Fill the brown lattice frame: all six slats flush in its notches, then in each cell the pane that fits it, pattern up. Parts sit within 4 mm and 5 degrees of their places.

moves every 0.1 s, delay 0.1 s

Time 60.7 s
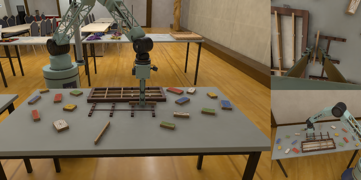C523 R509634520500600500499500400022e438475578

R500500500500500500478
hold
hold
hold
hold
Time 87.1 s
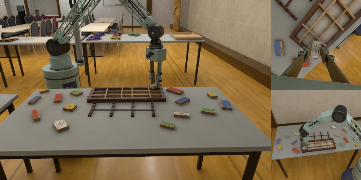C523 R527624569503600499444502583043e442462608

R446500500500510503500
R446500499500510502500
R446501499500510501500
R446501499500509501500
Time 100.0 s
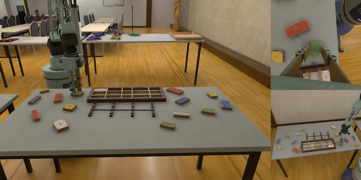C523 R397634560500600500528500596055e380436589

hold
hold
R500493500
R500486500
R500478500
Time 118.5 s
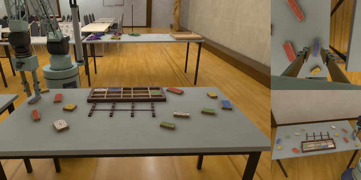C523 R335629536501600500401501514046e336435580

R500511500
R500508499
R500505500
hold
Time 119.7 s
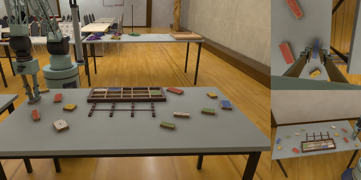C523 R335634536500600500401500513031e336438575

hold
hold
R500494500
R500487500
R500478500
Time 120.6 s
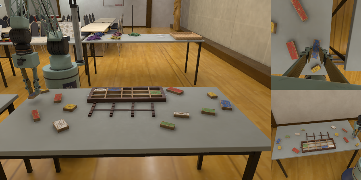C523 R340624536500600499400500505031e340432586

R552497502501480500500
R556497502500479499500
R557499502500479497500
R557499502501478496500
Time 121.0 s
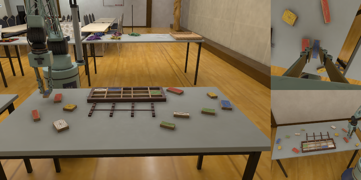C523 R363623537497600499403497475031e355432588

R557500502501478497500
R556500502501479497500
R556501503501479497500
R556501502501478497500
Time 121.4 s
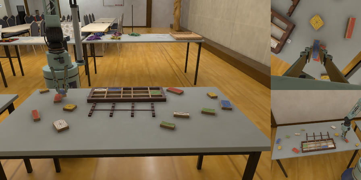C523 R388622538497600499417498445031e368433589

R557501502500478497500
R556501502500479498500
R557501502500479499500
R556501502500478499500
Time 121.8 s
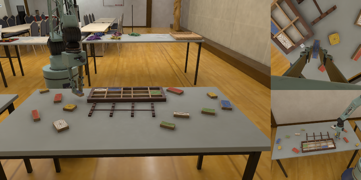C523 R412623539496600498439496421031e383436590

R556501502500478499500
R557502502499479499500
R557503502499479499500
R556503502499478499500
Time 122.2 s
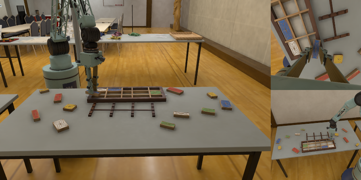C523 R437623540495600496468494406031e397441592

R555504501499479499500
R550504501499481498500
R542505502499484498500
R530504501499488498500
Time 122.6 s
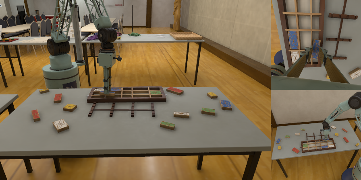C523 R458625540495600493496493400031e410446594

R518503500499493498500
R508501500
R503500500500499498500
hold
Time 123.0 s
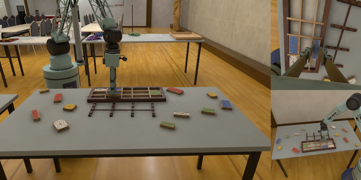C523 R463625541497600492503492400031e412447594

hold
hold
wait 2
R500502500
R499504500
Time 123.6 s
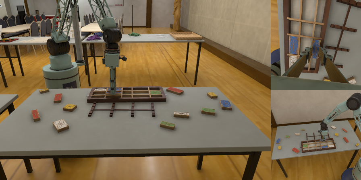C523 R463626541498600492503492400031e412447594

R499505500
R500504500
R502502501
R502502502501500500500
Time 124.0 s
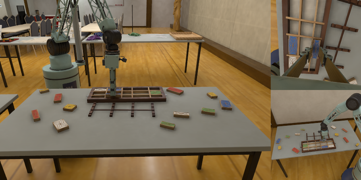C523 R463628541498600492503492400031e413448593

R500503501503500499500
R499505498505500498500
R499505497505500498500
R499506497504500498500
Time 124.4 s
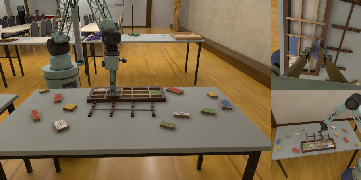C523 R463629540499600498502498400031e412449590

R499505499
R499503500501500500510
R500501500499500500509
hold
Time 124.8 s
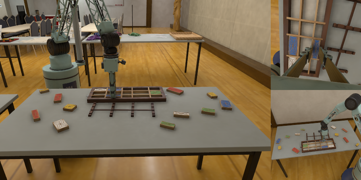C523 R463631540500600500502500400031e413450588

hold
hold
hold
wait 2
R500495500
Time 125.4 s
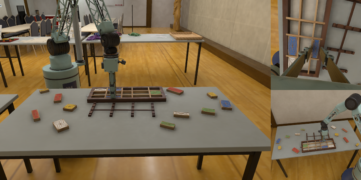C523 R463631540500600499502499400040e412450588

R498491500500500500530
R489490496500501500500
R479493490501503500500
R468494484501505500500
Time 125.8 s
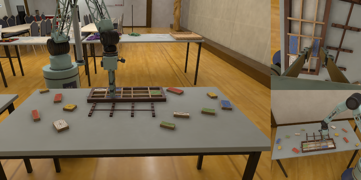C523 R461628539500600499502499400041e410448589

R460494480500506500500
R456496479500506500500
R455499479500505501500
R456500479500505502500
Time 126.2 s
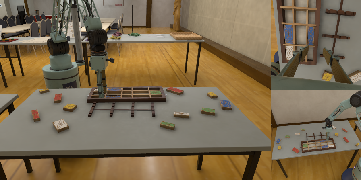C523 R442625530502600500493500400070e396445583

R456499480499506502500
R456500479499506502500
R457500479499506501500
R456501479499506502500
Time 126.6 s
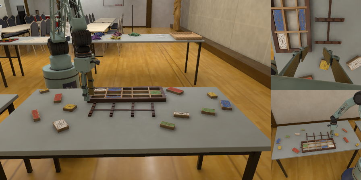C523 R423625521502600500484501401070e385444578

R456502480499506502500
R462505482500505502500
R468506485500504502500
R477505489499503502500
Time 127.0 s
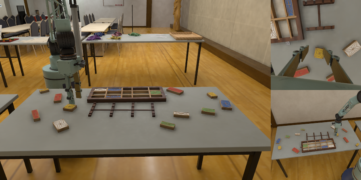C523 R405626513502600501476501403070e376444572

R486503493
R494502497
hold
hold
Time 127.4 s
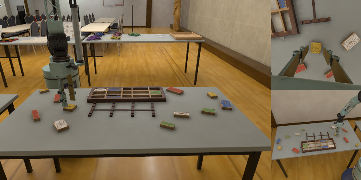C523 R400628510501600500474500403070e374445571

hold
R501505500500501500500
R502510500500501500500
R501513499
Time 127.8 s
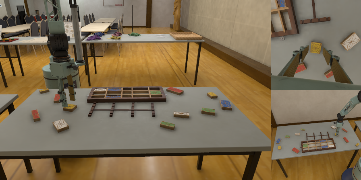C523 R400629510500600500473500404070e376446569

R500511500
R500508500
R500505500
hold
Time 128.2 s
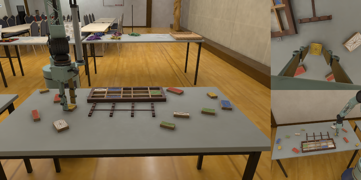C523 R400633510500600500474500404070e377448567

hold
hold
R500500500500500500475
hold
hold
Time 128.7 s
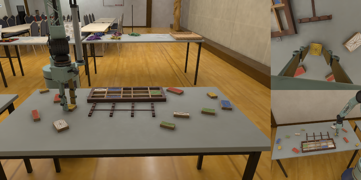C523 R400634510500600500474500404070e377448567

hold
hold
hold
hold
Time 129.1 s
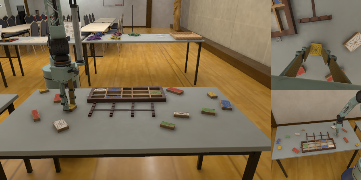C523 R400634510500600500474500404055e377448567

hold
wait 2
R500494500
R500486500
R500477500
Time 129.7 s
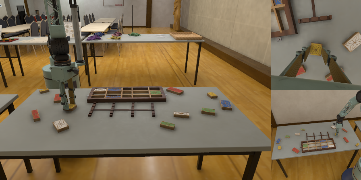C523 R400631510500600500474500404055e376447569

R502475501
R511482506501499500500
R521492511501498500500
R533497517500496501500
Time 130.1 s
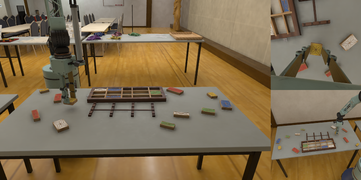C523 R405623512500600500475500403055e376442575

R542497522500496500500
R546498524500496499500
R545499524501495499500
R546500524501495498500
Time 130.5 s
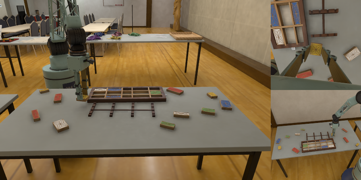C523 R424622522498600499481499402055e388442582

R546501524501495498500
R545501524501496498500
R545501524501496499500
R545501523501495499500
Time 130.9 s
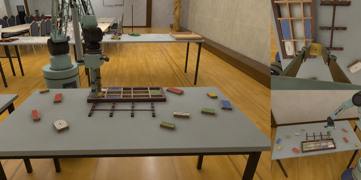C523 R443622533498600499488498401055e399443588

R546501523500495500500
R545501523500496500500
R546502524500496500500
R545503523499495500500
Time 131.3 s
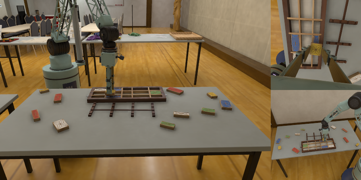C523 R461623542496600498494497400055e408445593

R544504523499495500500
R540504521500496499500
R534505517500497499500
R523505512500498499500
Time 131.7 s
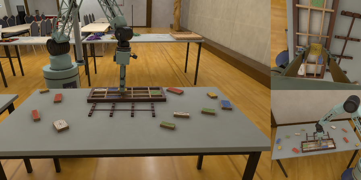C523 R481625552494600496501496400055e422450600

R514503507500498499500
R506501503
R502501501
hold
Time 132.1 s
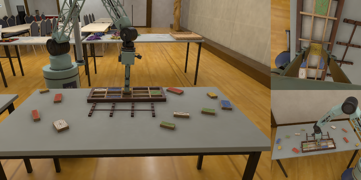C523 R485625554495600495503495400055e425451601

hold
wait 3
R500501500
R499503500
R499505500500501500500
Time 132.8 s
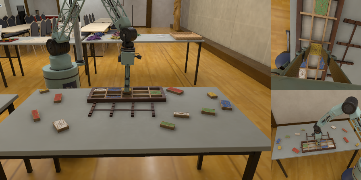C523 R485626554495600495503496400055e425452600

R500504501
R502502502
R502502501501500499500
R500504500502500498500
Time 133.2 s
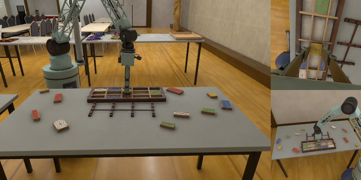C523 R485627555495600496502496400055e426452600

R498505499503500497500
R499505498502500496500
R499505498502500497500
R499504499
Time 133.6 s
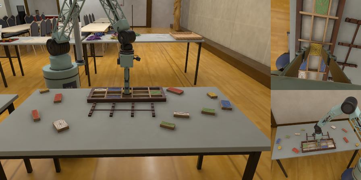C523 R484630554499600499502499400055e424453597

R500503500501500500510
R500501500500500500509
R500500500
hold
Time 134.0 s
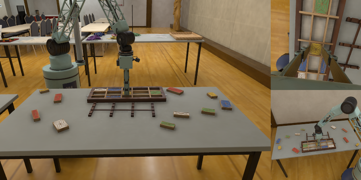C523 R484631554500600500502500400065e425453596

hold
hold
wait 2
R500496500
R498492499500500500482
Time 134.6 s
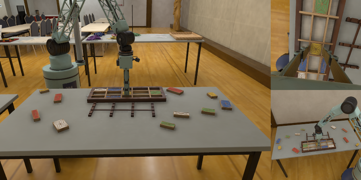C523 R484630554500600500502500400064e424453597

R489491494500503500500
R478495488500505500500
R466496483500508500500
R458495479500510500500
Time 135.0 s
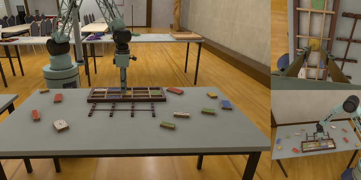C523 R475627550500600500494500400046e418450595

R454495476500511500500
R454497476500511501500
R454498476500510502500
R455498476500510502500
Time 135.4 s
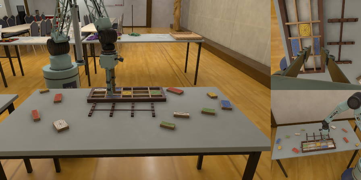C523 R455625539501600500478500402046e405446589

R454500476500511502500
R454500476499511501500
R454500476499511501500
R454499476499511502500
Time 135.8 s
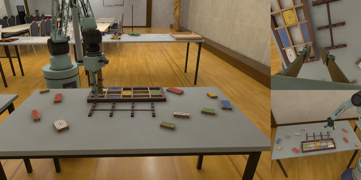C523 R435625529502600500462501407046e394444583

R454500476499511502500
R454500477499510502500
R454500476500510502500
R455500476500511502500
